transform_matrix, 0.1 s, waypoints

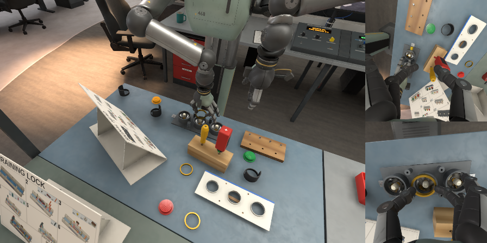R 360 79 94, -11 0 -99, 0 100 0, 38, tips 0 -31 144, 23 78 145, 0 25 145, -23 78 145. L 447 280 316, 0 -1 -100, 97 26 -1, 32, tips 0 26 145, 23 -103 129, 0 -24 147, -23 -101 131. Base. Camera 1024 277 759, -62 -28 -73, -44 90 2
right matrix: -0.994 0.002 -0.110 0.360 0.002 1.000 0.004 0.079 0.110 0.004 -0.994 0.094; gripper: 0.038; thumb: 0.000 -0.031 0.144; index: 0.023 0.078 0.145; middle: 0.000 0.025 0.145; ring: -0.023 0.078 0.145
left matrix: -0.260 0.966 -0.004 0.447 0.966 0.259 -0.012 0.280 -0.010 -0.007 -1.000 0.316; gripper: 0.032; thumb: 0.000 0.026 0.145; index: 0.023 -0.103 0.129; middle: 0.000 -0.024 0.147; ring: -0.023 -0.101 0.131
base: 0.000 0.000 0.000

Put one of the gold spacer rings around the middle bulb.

right matrix: -0.995 0.001 -0.098 0.359 -0.001 1.000 0.014 0.083 0.098 0.014 -0.995 0.082; gripper: 0.023; thumb: 0.000 0.002 0.130; index: 0.023 0.077 0.145; middle: 0.000 -0.021 0.118; ring: -0.023 0.077 0.145
left matrix: -0.259 0.966 -0.001 0.447 0.966 0.259 -0.011 0.278 -0.011 -0.003 -1.000 0.316; gripper: 0.033; ring: -0.023 -0.102 0.130
